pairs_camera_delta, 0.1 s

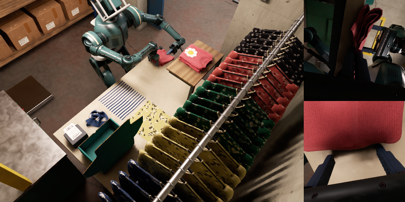R 13 -341 1970, 4 48 88, 75 57 -34, 80. L 146 -434 2058, -66 65 -37, -1 -50 -87, 3. Base. Camera 1501, 3 -54 -84

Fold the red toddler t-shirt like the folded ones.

R: position x=+3 y=-3 z=+2 | L: position x=+3 y=-3 z=+1 grip=-2 | base forward=+0 left=+0 turn_left=+0.0
